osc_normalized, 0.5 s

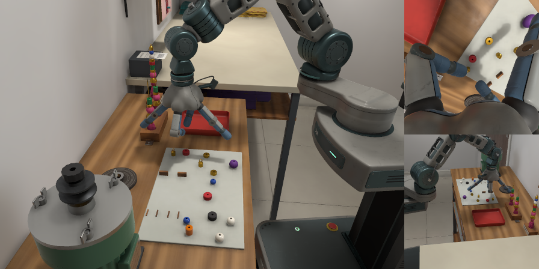R 547 -51 73, -2 0 -100, 34 94 0, 28, tips 0 -24 128, 124 0 139, 0 24 128, -124 0 138. Base. Camera 571 719 555, -8 -84 -53, -100 9 1

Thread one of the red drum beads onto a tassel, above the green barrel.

[-0.012, 0.014, -0.090, 0.001, 0.004, 0.025, 0.65, 0.000, 0.000, 0.000, 0.000, 0.000, 0.000, 0.000, 0.000, 0.000, 0.000, 0.000, 0.000, 0.000, 0.000, 0.000]
